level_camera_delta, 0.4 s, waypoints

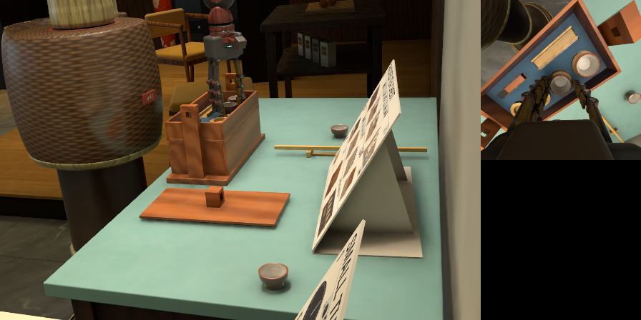R -64 382 1448, 0 100 1, 81 0 59, 57. Base. Camera 1313, -3 35 93, 100 9 0

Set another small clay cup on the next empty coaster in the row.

R508447502500504500500 B500500500
